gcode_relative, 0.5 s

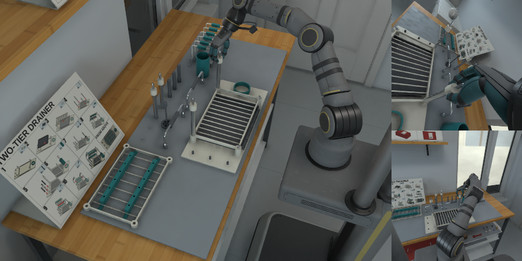R 523 -224 200, 0 0 -100, 57 82 0, 16, tips 13 24 105, 21 54 105, 6 52 105. Base. Camera 156 947 1141, 25 -63 -74, -93 -37 0

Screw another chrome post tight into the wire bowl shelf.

G91 G1 X-0.6 Y-0.3 Z-0.9 A-0.3 B0.6 C-53.2 S1.6
M100 (thumb) 0.9 1.0 -1.0
